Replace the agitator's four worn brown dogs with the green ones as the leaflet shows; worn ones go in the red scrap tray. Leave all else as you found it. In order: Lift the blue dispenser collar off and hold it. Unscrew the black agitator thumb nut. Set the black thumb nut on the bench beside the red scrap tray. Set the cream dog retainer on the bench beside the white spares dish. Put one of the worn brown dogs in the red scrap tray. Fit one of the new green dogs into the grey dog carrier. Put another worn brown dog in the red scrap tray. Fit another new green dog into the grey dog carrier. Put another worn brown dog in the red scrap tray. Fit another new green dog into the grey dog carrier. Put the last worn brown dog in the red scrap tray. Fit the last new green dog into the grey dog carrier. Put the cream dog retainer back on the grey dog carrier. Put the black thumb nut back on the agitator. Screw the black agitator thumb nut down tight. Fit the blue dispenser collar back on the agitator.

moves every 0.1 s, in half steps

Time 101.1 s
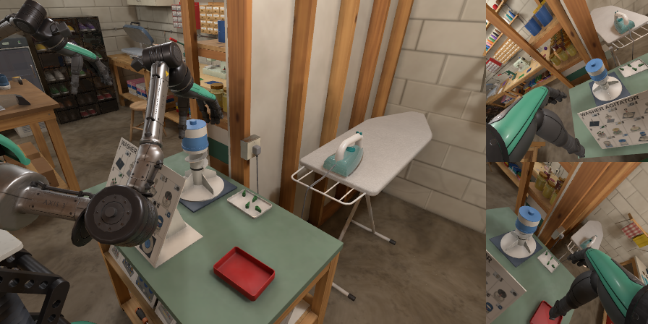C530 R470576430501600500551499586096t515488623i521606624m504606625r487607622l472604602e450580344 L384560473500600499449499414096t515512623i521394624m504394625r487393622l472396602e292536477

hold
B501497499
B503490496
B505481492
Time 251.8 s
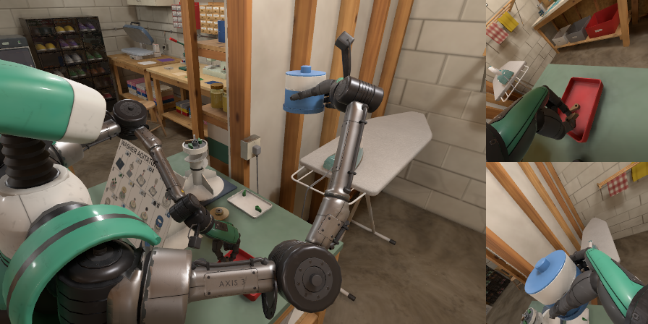C530 R545554432441537571577500564091t515489623i520596626m503595626r487593622l472594607e523593326 L489668399500600500402500482000t515465624i516444626m506456565r490458558l478458552e416580452

L505528506e506514498
L505536506e509520496
L502538503e506522498
L501534502e505524496
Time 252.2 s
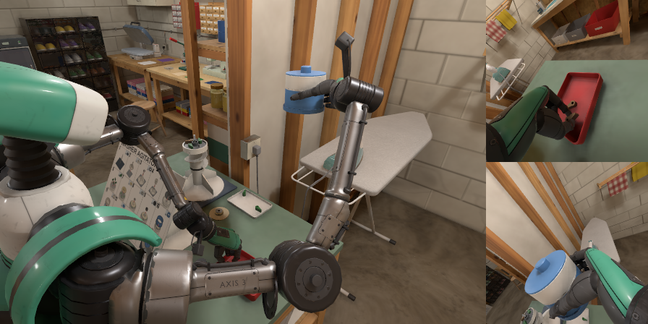C530 R545554432441537571577500564091t515489623i520596626m503595626r487593622l472594607e523593326 L490676400499600500402499482000t515465624i516444626m506456565r490458558l478458552e417584452

L499528498t501494499i501506498e505520496
L499516498t500498500i500502500
Lt500501500i500499500
Rt500535504r500496500 Li500498500
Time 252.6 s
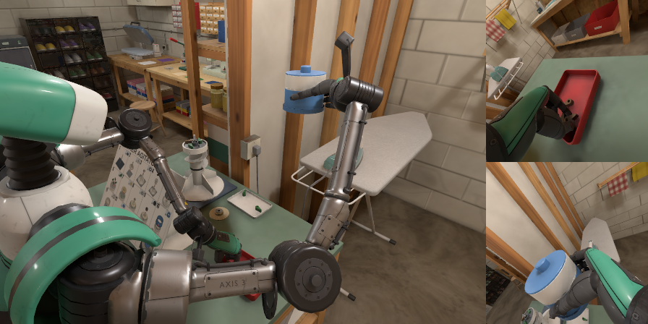C530 R545554432441537571577500564091t515489623i520596626m503595626r487593622l472594607e523593326 L490679400500600500402500482002t515467624i516443626m506456565r490458558l478458552e418587451

Lt500502499i500498499
Lt500502500i499497500
Lt500505500i499493500m500500502r500500501l500501501
Li499494500r500502503l501502503
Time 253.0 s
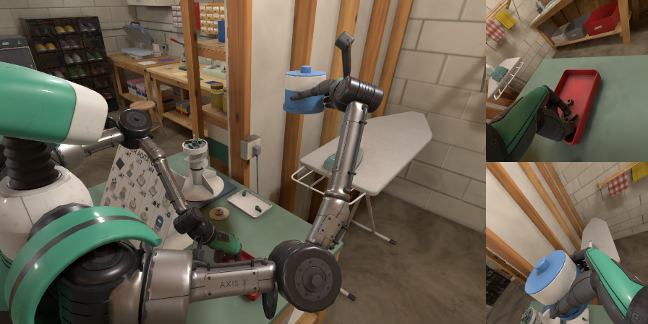C530 R545554432441537571577500564091t515489623i520596626m503595626r487593622l472594607e523593326 L490679400500600500402500482008t515470624i515439626m506456565r490458558l478459553e418587451

Lt500502500m500503504r500503504l500501502
Lt500499500m500501506r500501505l501502503
Lr500500504l501502503
Lm500499504r500499504
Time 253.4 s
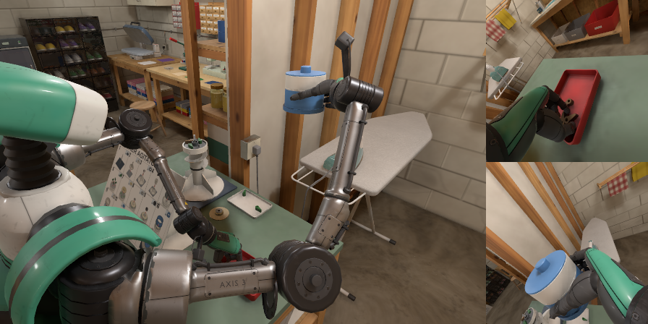C530 R545554432441537571577500564091t515489623i520596626m503595626r487593622l472594607e523593326 L490679400500600500402500482009t515470624i515435626m506457571r490460564l479462557e418587451

Li500501499r500500502l500500502
Lm500500502r500500502
Li500501500m500499502l500500501
L500496500l500500501
L500484500l500500501
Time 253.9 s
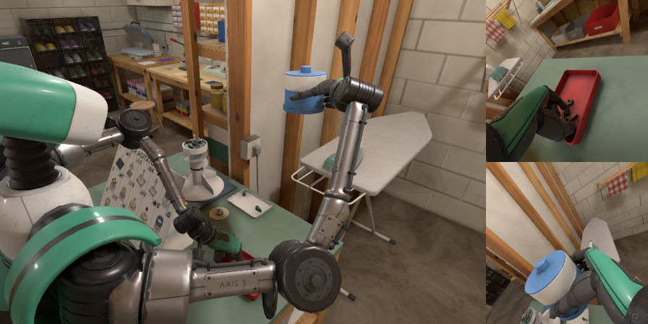C530 R545554432441537571577500564091t515489623i520596626m503595626r487593622l472594607e523593326 L490679400500600500402500482009t515470624i515436626m507456574r490460566l479462559e418587451

L500468500
L500452500
L505444504e492460503
L527454522503498500500e497464500
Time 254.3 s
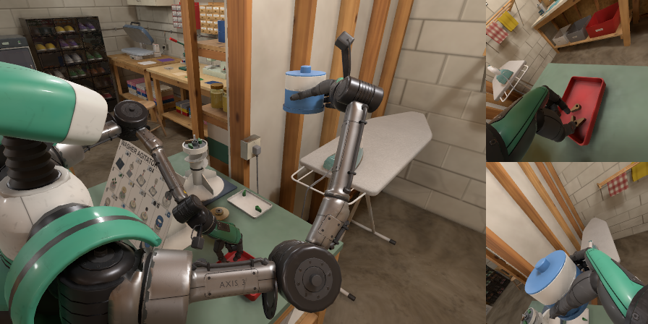C530 R544554432441537571577500564091t515489623i520596626m503595626r487593622l472594607e523593326 L491668401500600501402500482009t515470624i515437626m506456574r490460566l478461559e416581452

L551470542503494500500e505478494
L567484557504492502500e510504493
L575492567507492502500e511522494
L566498575506492501500e511516492
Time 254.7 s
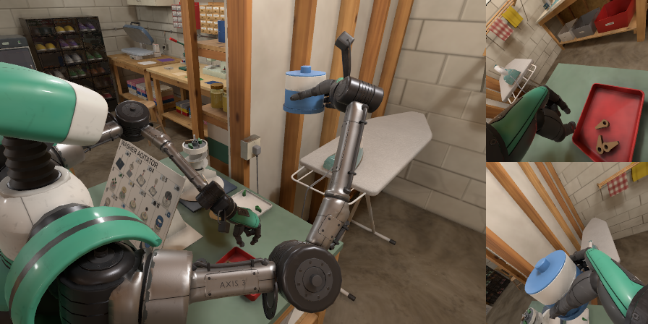C530 R545554432441537571577500564091t515489623i520596626m503595626r487593622l472594607e523594326 L506666414498600504403499476009t515470624i515437626m506456574r490460566l478461559e418580451

L556498585507492500500e508510494
L541496595507492500500e496524505
L523500598506490501500e485524514
L515498604507490500500
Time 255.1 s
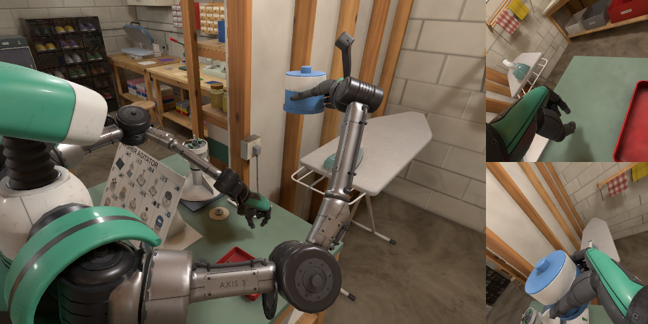C530 R545554432441537571577500564091t515489623i520596626m503595626r487593622l472594607e523593326 L513665435497600509405500469009t515470624i515437626m506456574r490460566l478461559e418584451

L509498603508492501500
L505498604507492502500
L506496602506492501500
L507498597506492501500
